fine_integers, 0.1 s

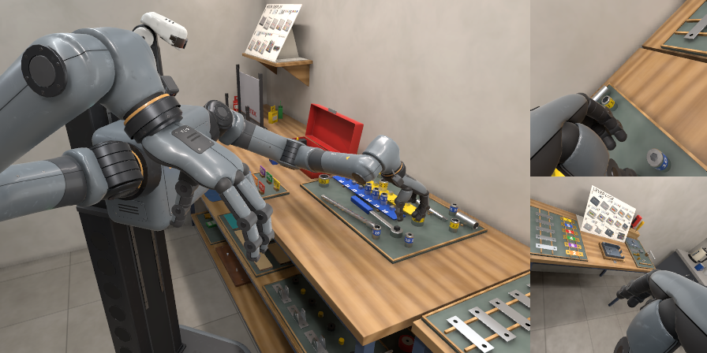R 423 -398 1198, 0 0 -100, 100 0 0, 96, tips 17 -13 122, 29 106 123, 6 107 125, -18 107 121. L 667 252 891, -2 -1 -100, -84 -54 3, 34, tips 17 -21 124, 26 -72 125, 6 -72 125, -13 -40 66. Base. Camera 621 -750 1453, -33 85 -42, 94 35 -2
42309,-39830,119843,22256,22164,-65,9600,1685,-1271,12193,2906,10597,12349,560,10701,12461,-1797,10680,12108,66722,25228,89060,27385,-14903,-212,3417,1675,-2144,12382,2582,-7214,12482,560,-7208,12470,-1312,-4025,6619,0,0,0

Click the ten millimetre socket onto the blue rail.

42282,-39842,119833,22262,22172,-55,9600,1682,-1267,12195,2905,10593,12350,560,10697,12462,-1797,10676,12109,68118,22737,88945,27073,-15354,-118,3427,1684,-2132,12382,2564,-7222,12480,560,-7214,12467,-1340,-4104,6549,-1,1,2
